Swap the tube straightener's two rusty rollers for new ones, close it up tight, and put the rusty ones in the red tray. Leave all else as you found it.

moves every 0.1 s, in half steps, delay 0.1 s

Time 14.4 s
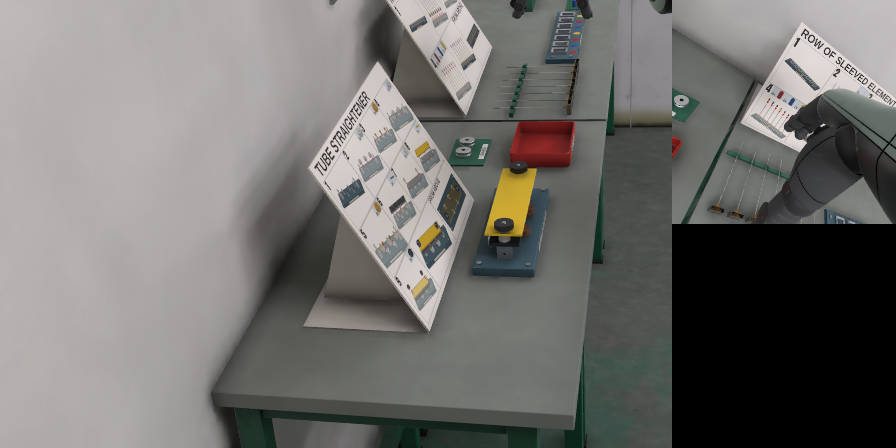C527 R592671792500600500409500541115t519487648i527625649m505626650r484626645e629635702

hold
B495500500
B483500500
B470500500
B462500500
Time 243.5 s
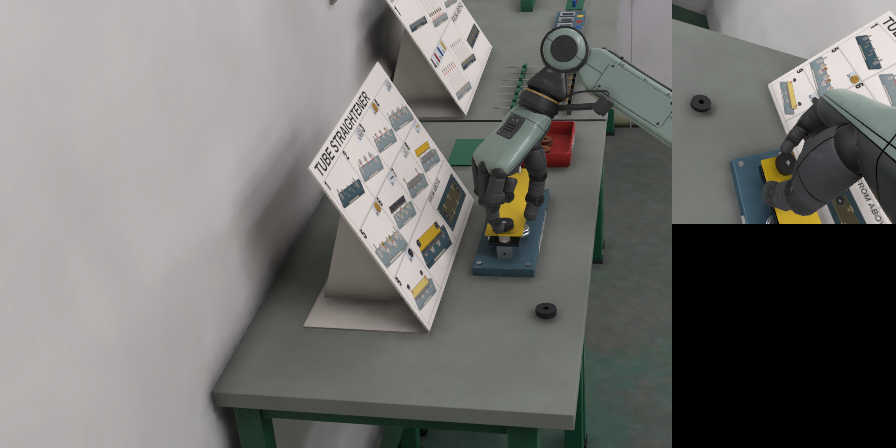C527 R550702640500600500414500449027t520526649i520592650m508552590r487549580e642680623

R453500468i500493500
R481498434i500498500
R515498435
R541498480
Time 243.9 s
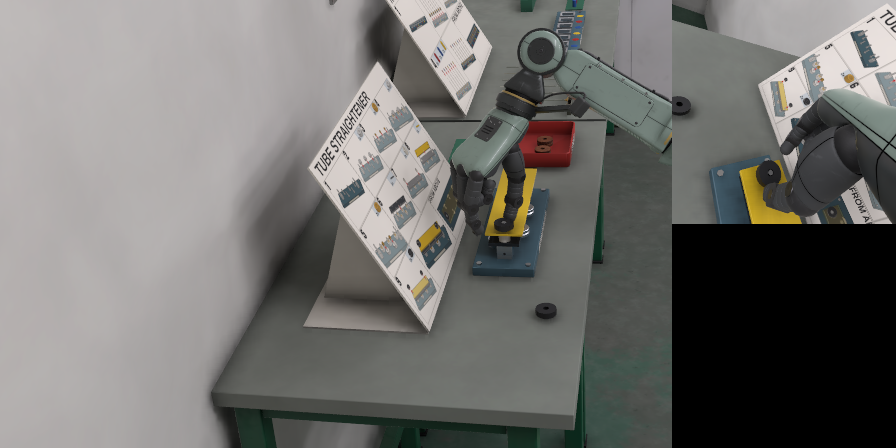C527 R543702635501600500414501449032t515519649i520586650m508552590r487549580e639680623

R547500532t504508500
R521502565t501502500
R486500565
R460500522
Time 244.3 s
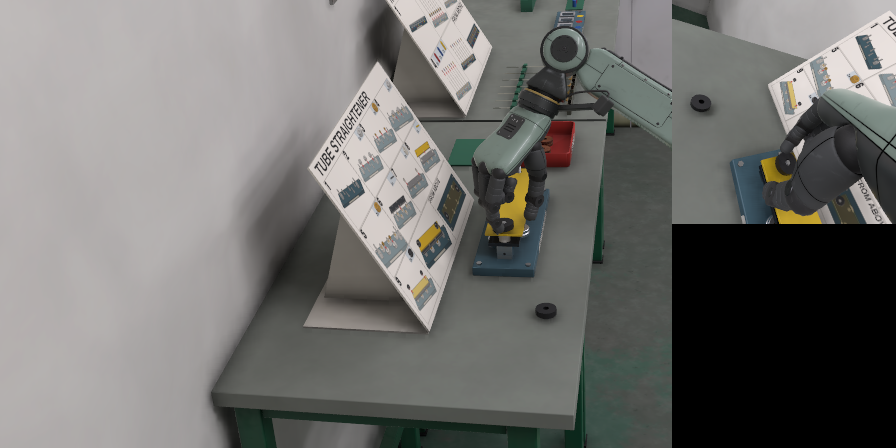C527 R549702642500600500414499449027t520526649i520593651m508552590r487549580e639680625

R453500468i500494499
R479500435i500499500
R511498432
R529500472
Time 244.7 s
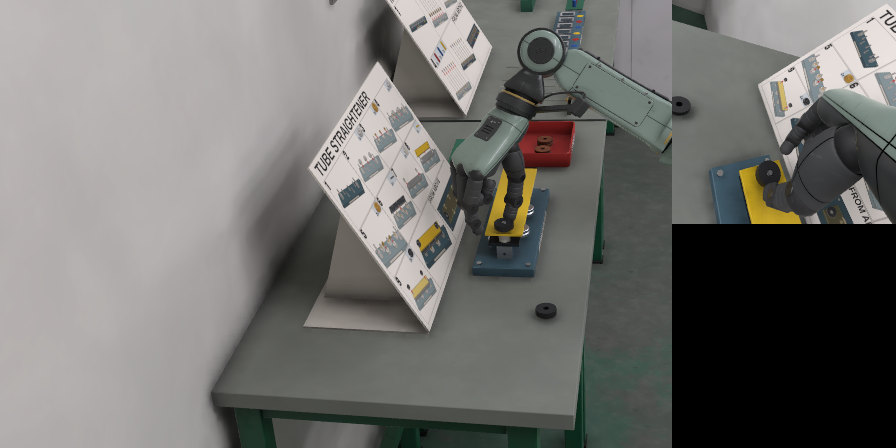C527 R543702635501600500414501449032t515518649i520587650m508552590r487549580e639680623

R528500515t505509499
R510502533497500504500t501503500
R492502529t500501500
R492500515t499499500
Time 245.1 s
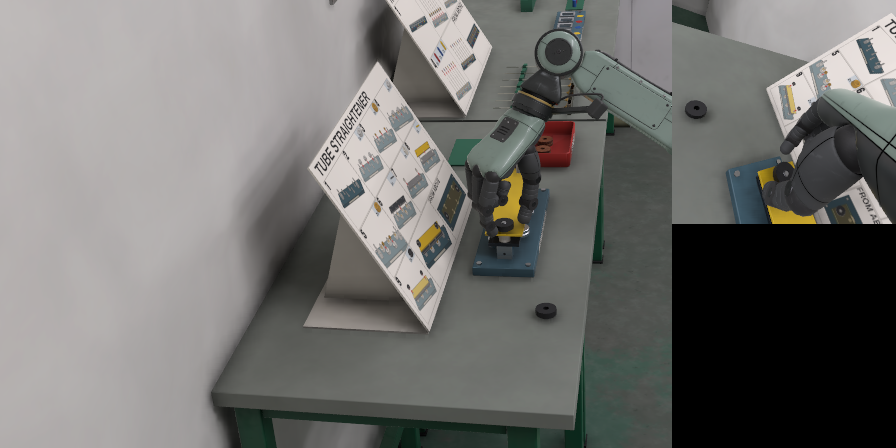C527 R546703638499600499414499449024t520527649i520587650m508552590r487549580e640680623

hold
hold
Rt500502500i500498500
Rt500506500i500494500
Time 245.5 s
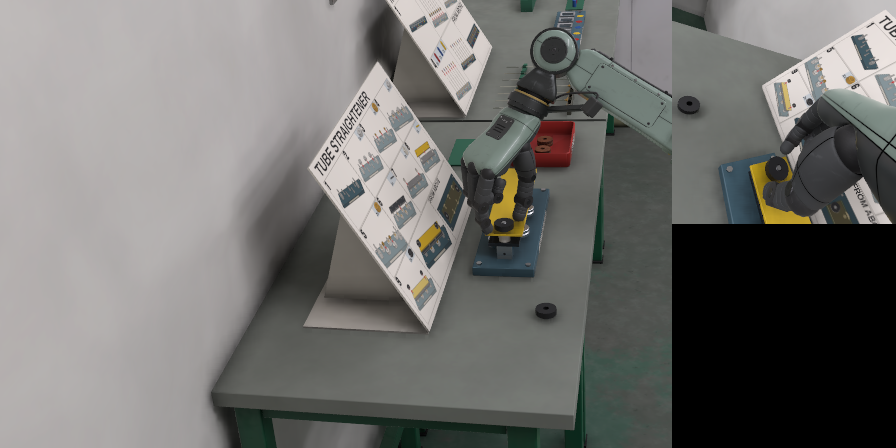C527 R546702639499600499414499449025t519526649i520587650m508552590r487549580e640680623

R500502500t500509500i501491500
Rt500503500i500499500
Rt500505499i500494499m500500499r500500499
Rt501511497i502488497m500500496r500500496
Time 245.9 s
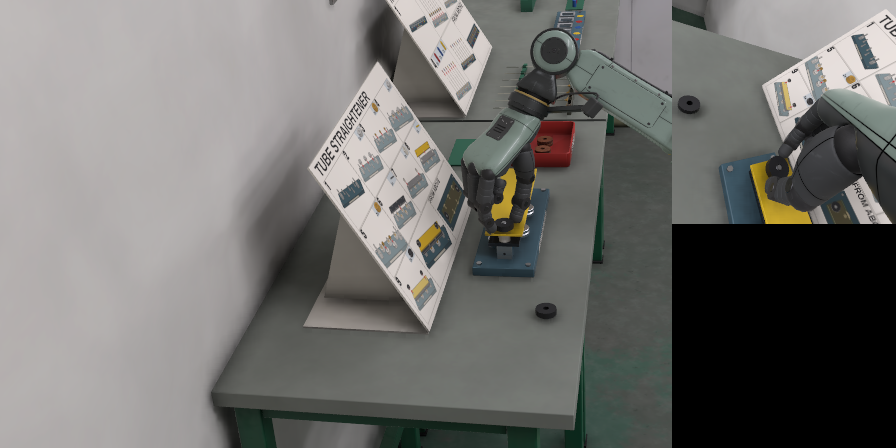C527 R546703639499600499414499449016t520532649i520581650m508552590r487549580e640680623

Rt502518495i503481495
Ri503484495m500500496r500500496
Rt501517496i502484495m500500496r500500497
Rm500500496r500500497
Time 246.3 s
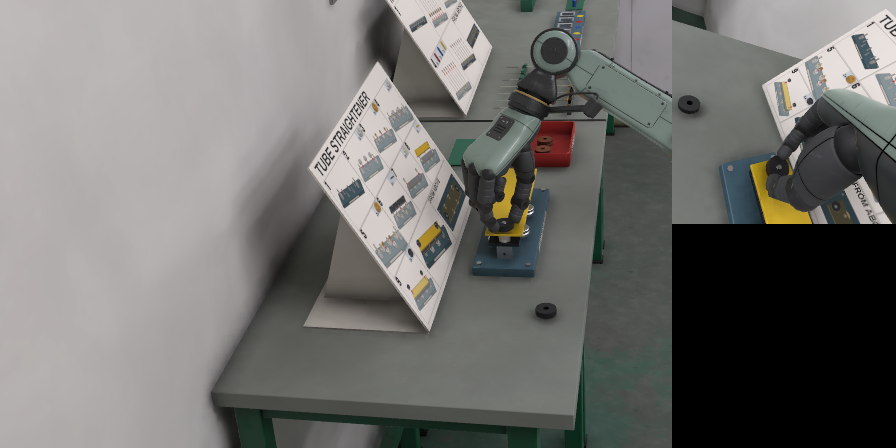C527 R546703639499600499414499449010t520535648i521576649m508552585r487549575e640680623

Rm500500496r500501497
Rm500500496r500501497
hold
Rm500500496r500501497
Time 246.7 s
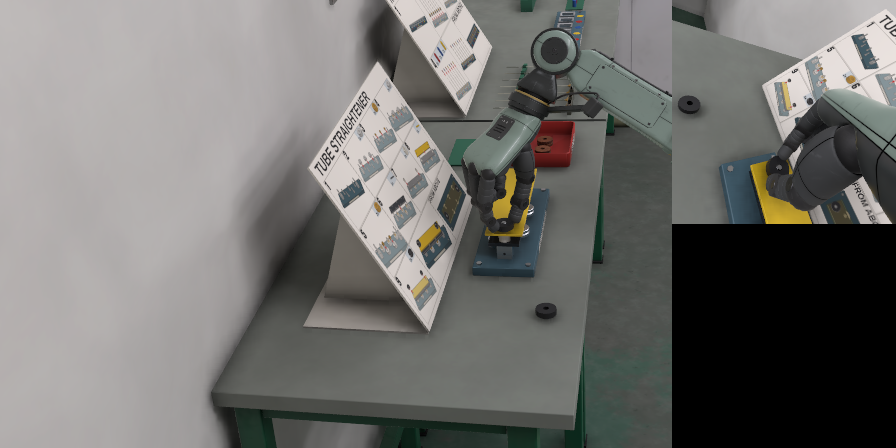C527 R546703639499600499414499449010t520535648i521576649m508552580r487550571e640680623

hold
hold
R500500500498516501500m500502499r500501498
R500500500498532501500
